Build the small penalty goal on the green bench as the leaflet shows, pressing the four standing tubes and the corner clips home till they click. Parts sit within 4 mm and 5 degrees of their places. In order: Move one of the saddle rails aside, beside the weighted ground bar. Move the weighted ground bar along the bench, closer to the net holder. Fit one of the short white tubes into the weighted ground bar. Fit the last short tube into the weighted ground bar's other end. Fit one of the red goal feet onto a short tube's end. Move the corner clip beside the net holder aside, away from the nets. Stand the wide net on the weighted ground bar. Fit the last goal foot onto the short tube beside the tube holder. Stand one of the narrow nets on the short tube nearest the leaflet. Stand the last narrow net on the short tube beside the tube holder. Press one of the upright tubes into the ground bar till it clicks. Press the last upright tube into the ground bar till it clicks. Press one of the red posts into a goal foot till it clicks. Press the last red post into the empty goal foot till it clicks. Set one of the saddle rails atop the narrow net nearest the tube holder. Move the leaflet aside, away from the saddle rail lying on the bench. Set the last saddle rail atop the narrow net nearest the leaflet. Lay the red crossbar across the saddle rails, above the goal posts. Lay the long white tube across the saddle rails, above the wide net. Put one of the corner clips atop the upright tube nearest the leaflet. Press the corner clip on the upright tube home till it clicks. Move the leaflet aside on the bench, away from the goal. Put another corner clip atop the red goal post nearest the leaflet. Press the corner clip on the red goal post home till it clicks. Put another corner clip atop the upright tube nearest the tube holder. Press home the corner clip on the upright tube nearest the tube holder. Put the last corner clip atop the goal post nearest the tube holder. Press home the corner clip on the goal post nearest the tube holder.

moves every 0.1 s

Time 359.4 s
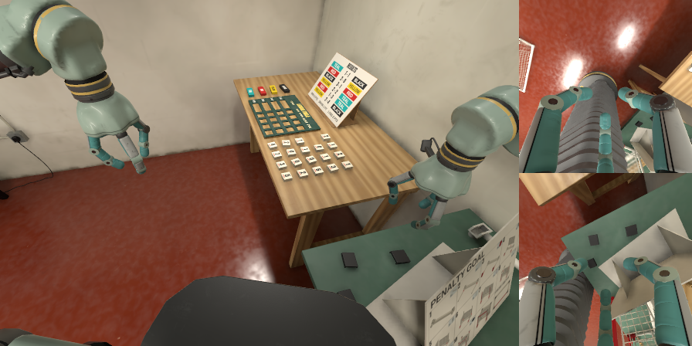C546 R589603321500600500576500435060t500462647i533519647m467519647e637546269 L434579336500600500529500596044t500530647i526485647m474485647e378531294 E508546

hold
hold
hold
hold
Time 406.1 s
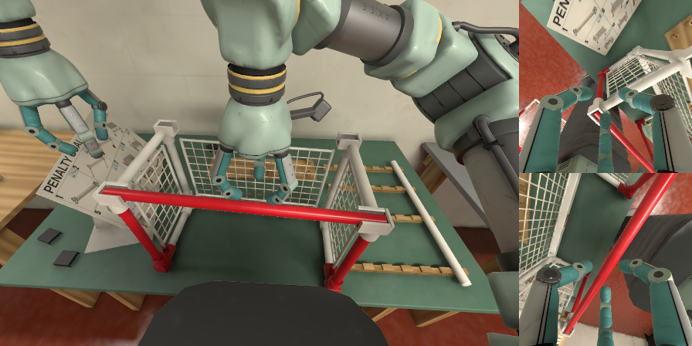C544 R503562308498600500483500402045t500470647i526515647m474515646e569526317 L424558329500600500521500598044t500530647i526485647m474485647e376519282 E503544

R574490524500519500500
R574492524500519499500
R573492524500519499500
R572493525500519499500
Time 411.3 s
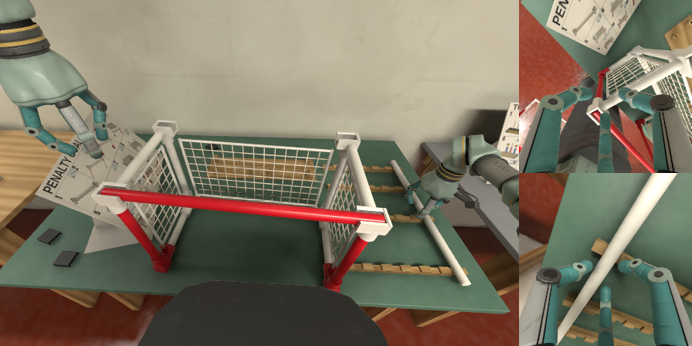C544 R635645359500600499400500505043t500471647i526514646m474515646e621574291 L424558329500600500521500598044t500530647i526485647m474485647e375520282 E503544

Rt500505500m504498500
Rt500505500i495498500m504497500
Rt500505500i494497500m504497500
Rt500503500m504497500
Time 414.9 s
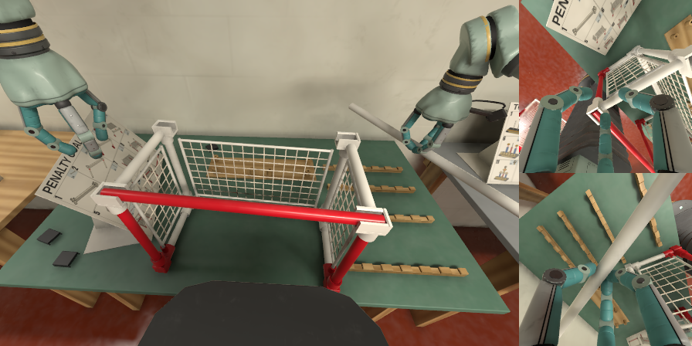C544 R598580359500600500413500450012t500476646i504507644m493507643e620537293 L424558329500600500521500598044t500530647i526485647m474485647e375520282 E503544

R442447499500480500500
R435455498500480500500
R429466498500480500500
R426475498500481500500
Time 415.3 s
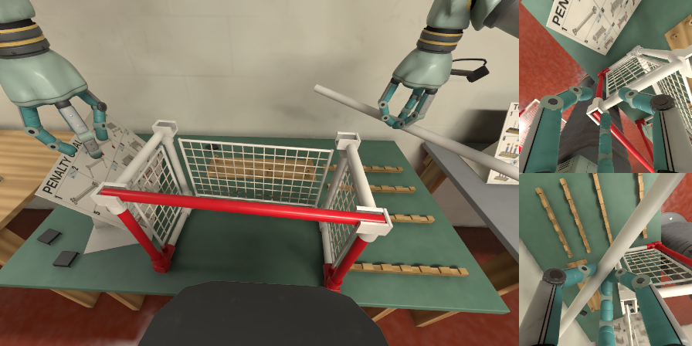C544 R577563359500600500428500431012t500476646i504507644m493507643e609525299 L424558329500600500521500598044t500530647i526485647m474485647e375520282 E503544

R424483498500481501500e455491526
R423486498500481501500
R422487499500481501500
R422487498500482500500
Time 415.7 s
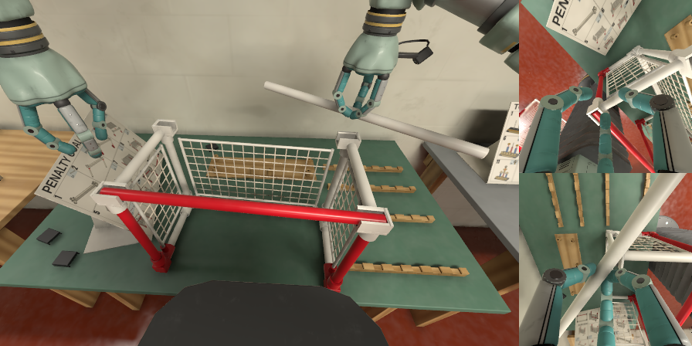C544 R553558358500600500443500418012t500476646i504507644m493507643e593520307 L424558329500600500521500598044t500530647i526485647m474485647e376519281 E503544

R422487498501482500500
R423488498501482500500
R424489498501482501500
R426493498500482501500
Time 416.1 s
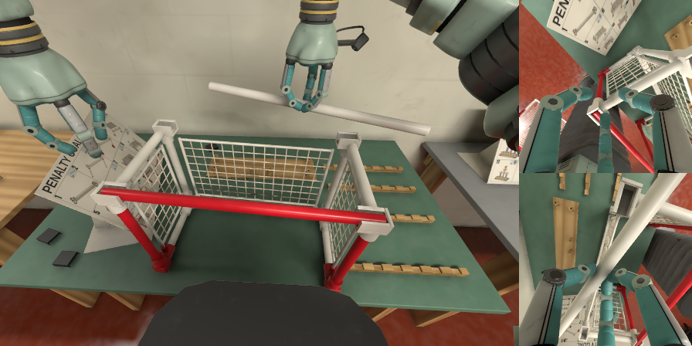C544 R522554358500600500466500406012t500476646i504507644m493506643e571516312 L424558329500600500521500598044t500530647i526485647m474485647e376519281 E503544

R431502498500482501500
R439512498500483500500i479482481m519487485
R458524498501488501500e464520510
R477529498501493501500
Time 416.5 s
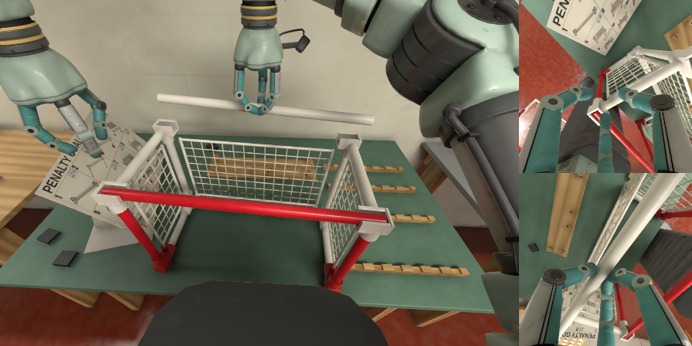C544 R499557358501600500486500401011t500476646i504507644m493507643e552517314 L424558329500600500521500598044t500530647i526485647m474485647e376519282 E503544

R493523499
hold
hold
hold
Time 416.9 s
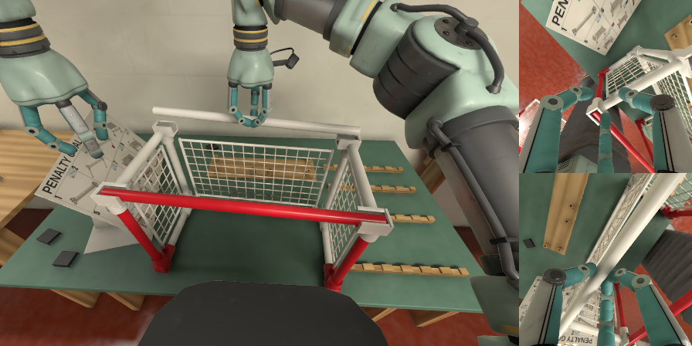C544 R497564358499600500488500401011t500476646i504507644m493507643e552522316 L424558328500600500521500598044t500530647i526485647m474485647e376519281 E503544

hold
hold
hold
R503499499
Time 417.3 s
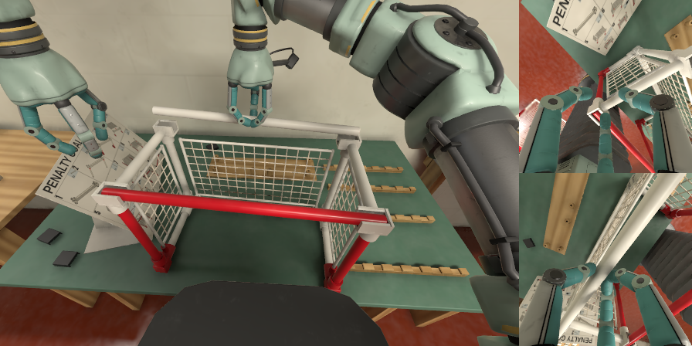C544 R497563358500600500488500401011t500476646i504507644m493507643e552522316 L424558329500600500521500598044t500530647i526485647m474485647e376519282 E503544

R504499498
hold
hold
hold
R501502498500498499500
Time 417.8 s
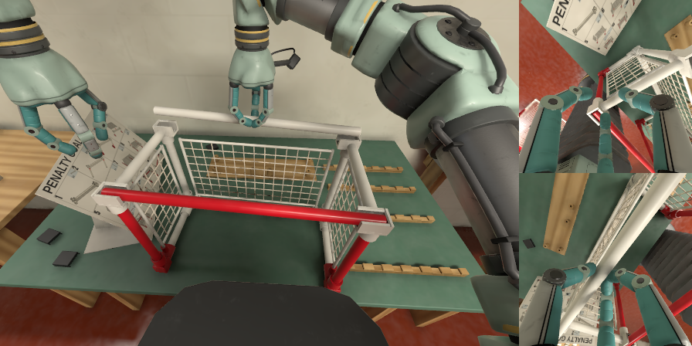C544 R498564358499600500488500401011t500476646i504507644m493507643e553522316 L424558329500600500521500598044t500530647i526485647m474485647e376519282 E503544

R501505498500496498500
R501505498500496498500
hold
R502499498
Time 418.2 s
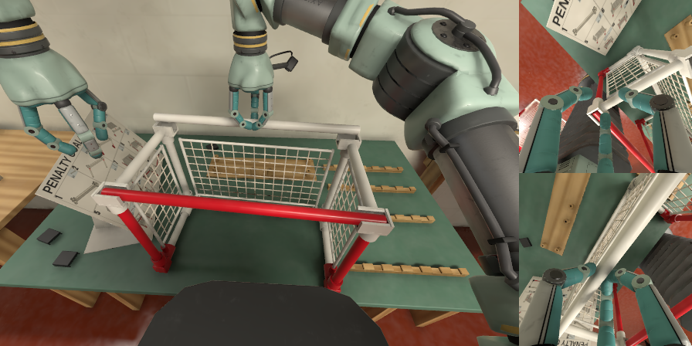C544 R498565358501600500492500400011t500476646i504507644m493507643e552523316 L424558329500600500521500598044t500530647i526485647m474485647e376519281 E503544

hold
hold
R503501498
R504504498
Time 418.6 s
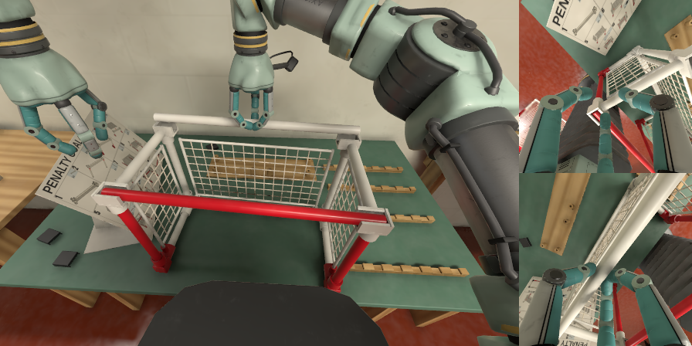C544 R498565358502600500492500400011t500476646i504507644m493507643e552523317 L424558329500600500521500598044t500530647i526485647m474485647e376519282 E503544

R504507498
R503508498i480481481m520488485
R501508498
R501507499
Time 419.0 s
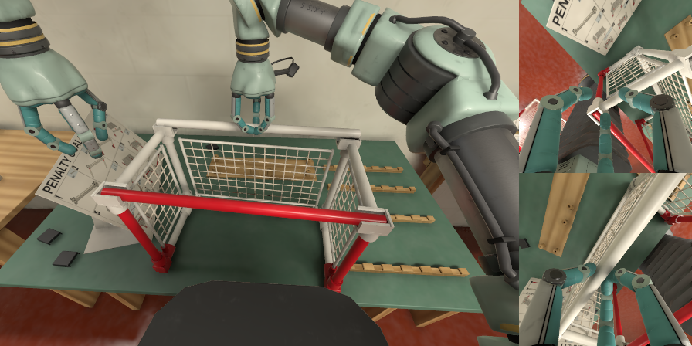C544 R499568358501600500492500400011t500476646i504507644m493507643e554525317 L424558329500600500521500598044t500530647i526485647m474485647e376519281 E503544

Rm519487485
R501501499500499501500
hold
hold
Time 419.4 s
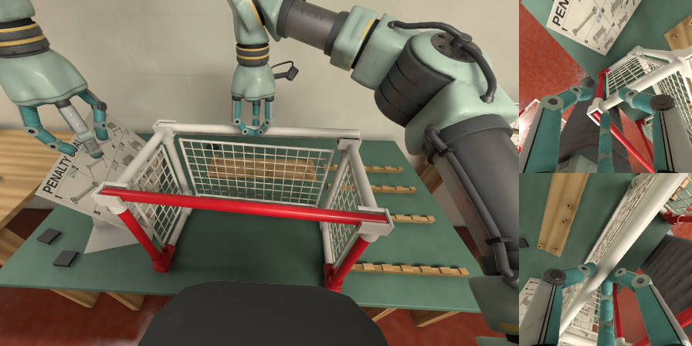C544 R499570358501600500492500400011t500476646i504507644m493506643e554526318 L424558329500600500521500598044t500530647i526485647m474485647e376519282 E503544

hold
R500498498
R499498498
hold
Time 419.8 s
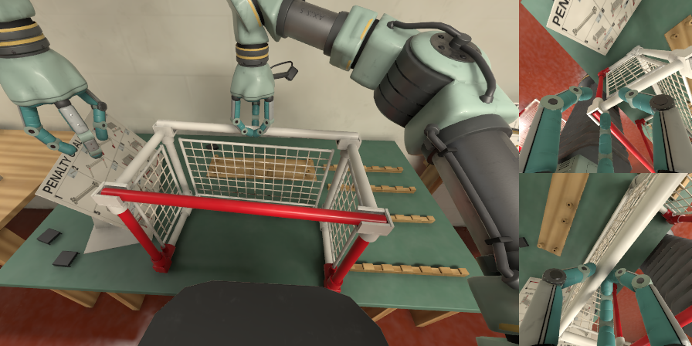C544 R498570358501600500492500400011t500476646i504507644m493506643e554526318 L424558329500600500521500598044t500530647i526485647m474485647e376519281 E503544

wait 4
R500499498
hold
hold
R500501498
R500504498
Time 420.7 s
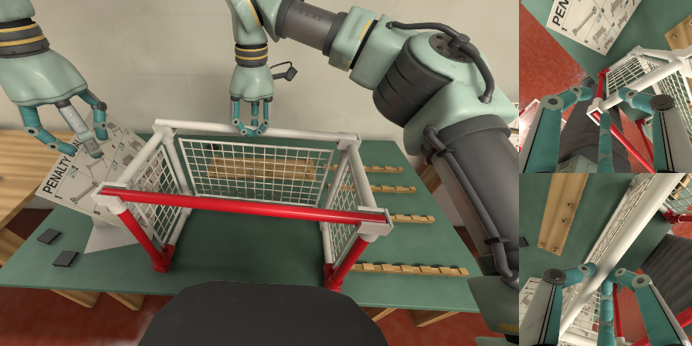C544 R498570358501600500492500400011t500476646i504507644m493506642e554526318 L424558329500600500521500598044t500530647i526485647m474485647e376519282 E503544

R500506498
R501506498
hold
hold
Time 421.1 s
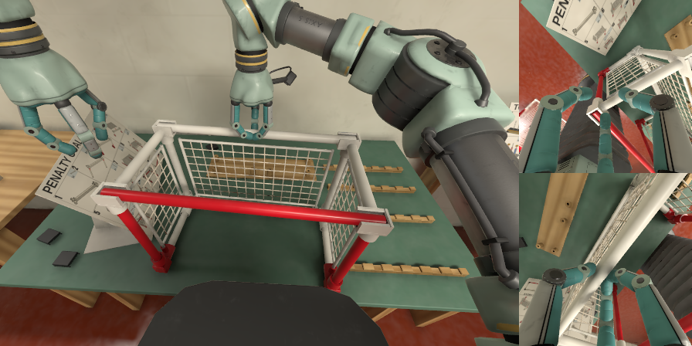C544 R498572358501600500492500400011t500476646i504507644m493506642e554528318 L424558329500600500521500598044t500530647i526485647m474485647e376520281 E503544

R500500499
hold
hold
R501499498
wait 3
Rt500521490i483484485m516489488 L495496497500492500500t500502500i502499500m498499500
Rt500509497i492492495m507495496 L488493495500483500500t500507500i506497500m494497500
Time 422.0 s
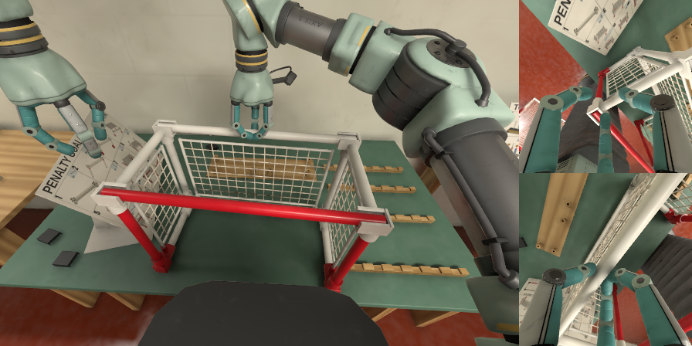C544 R498572358501600500492500400011t500476646i504507644m493506643e554528318 L423557328500600500516500599046t500531647i527484647m473484647e376520281 E503544

Rt500499500i501500500m499500500 L478489492500470500500
R501497499t500498500i502501500m498501500 L471487490500462501500
R501487499t500498500i503501500m497501500 L467485490500456501500
R504476497500501500500t500497500i504502500m496502500 L465484490500453501500
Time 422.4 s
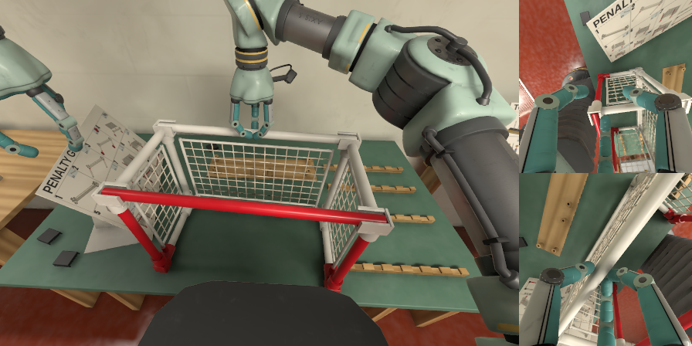C544 R498570358501600500492500400017t500473647i506508645m490508643e554527318 L413553326500600500470500596058t500537647i532482647m468482647e372520275 E503544

R519470490500503500500t500493500i516507501m489505502 L465484489500452500500
R539473482500506500500t500496500i517507502m488506503 L465483488500452501500e493496481
R558482475500509500500t500500499m489505503 L465484488499452501500e494494480
R568489472500511500500t500503500i507502501m493503502 L466483489499452501500
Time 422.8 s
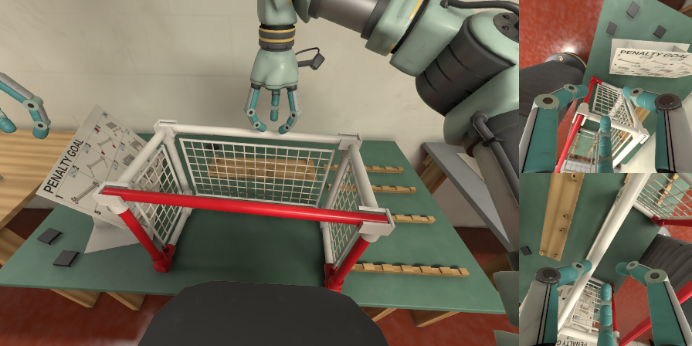C544 R512562352501600500485501401039t500469647i522515647m478513646e566521316 L400548322500600499422500562058t500537647i532482647m468482647e369520268 E503544

R572494470500512500500t500503500i503500500 L466484489499453501500
R572495469500512500500i502500500 L467485490500455501500
R571496468500512500500 L471488491500462501500
R571496468499512500500m499500500e564507472 L478490492500471501500
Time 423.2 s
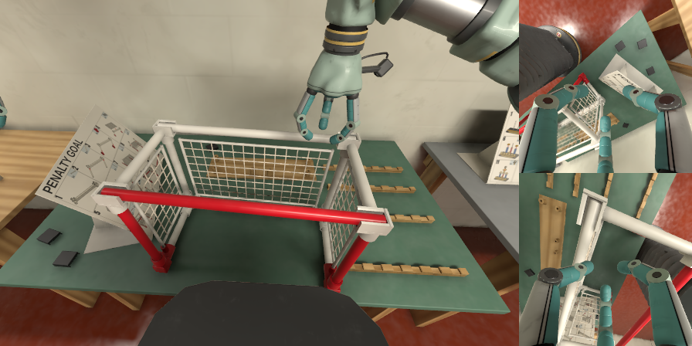C544 R533561343501600501472501404041t500471647i524515647m476514646e591522309 L389544319500600499402500519058t500537647i532482647m468482647e367519262 E503544

R572495469499512500500e561506467 L488493495500483501500
R572495469499512500500e558506463
R573495469499512500500 L500498499
R572496469499511500500
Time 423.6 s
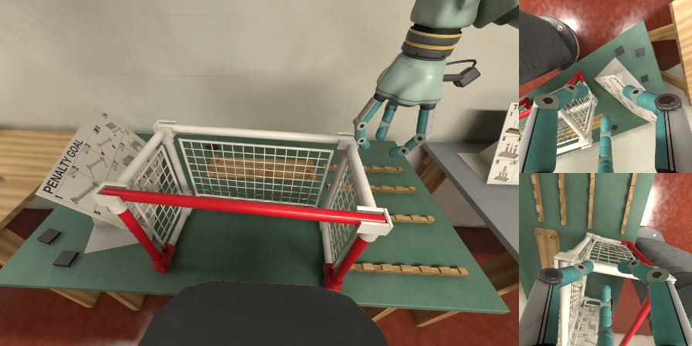C544 R561559331500600501457501410041t500471647i525515647m475514646e613525296 L386543318500600499400500504058t500537647i532482647m468482647e367518260 E503544

R571496470499511500500 L500499498500500500500
R567496471500511500500
R557496475500510500500
R544497480500507499500
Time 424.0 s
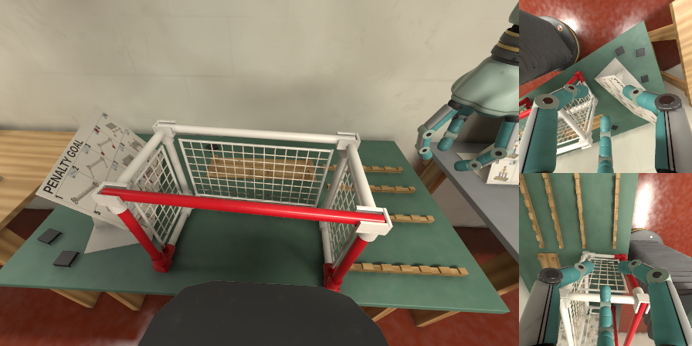C544 R584558322500600501445500416041t500471647i525515647m475514646e629526278 L385543318500600499400500504058t500537647i532482647m468482647e366518260 E503544

R526498488499504499500
hold
L500499500
R500498499
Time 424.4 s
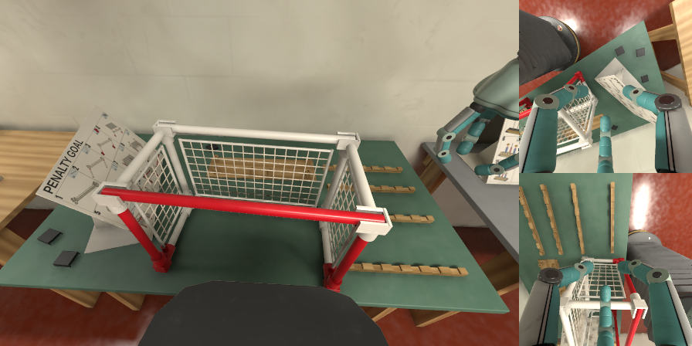C544 R588558320500600500444500417041t500471647i525515647m475514646e632526273 L385543319500600499400500504058t500537647i532482647m468482647e366518260 E503544

hold
B500500499
B499505491
B498512476
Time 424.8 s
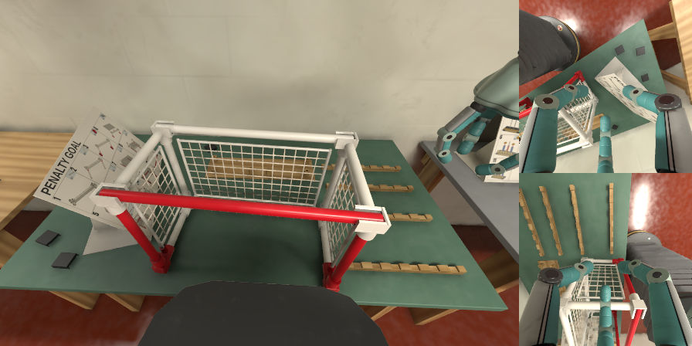C544 R588558320500600500444500417041t500471647i525515647m475514646e632526274 L385543319500600499400500504058t500537647i532482647m468482647e366518259 E503544

B497521459
B496528445
B496534435
B496536431
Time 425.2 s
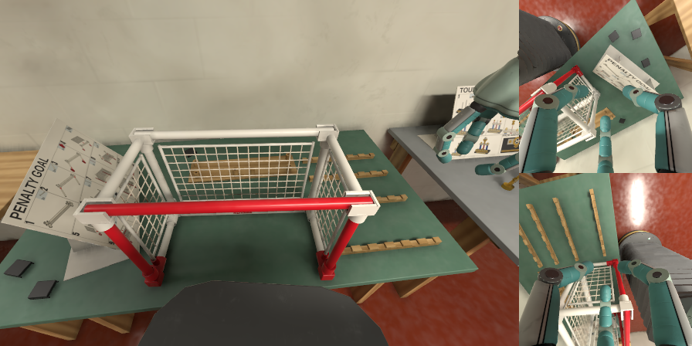C544 R588558320500600500444500417041t500471647i525515647m475514646e633526277 L385543319500600499400500504058t500537647i532482647m468482647e367518257 E503544

B496535433
B496531439
B497525450
B497517465
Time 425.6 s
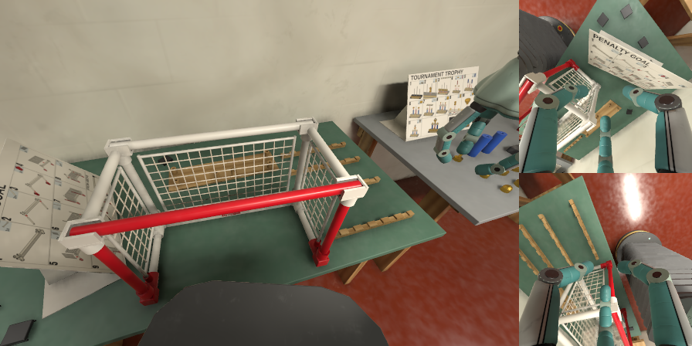C544 R589558320501600500444500417041t500471647i525515647m475514646e633526273 L386543319500600499400500504058t500537647i532482647m468482647e367518261 E503544

B498508483
R503500498 B498505489
B495509480
B491516462
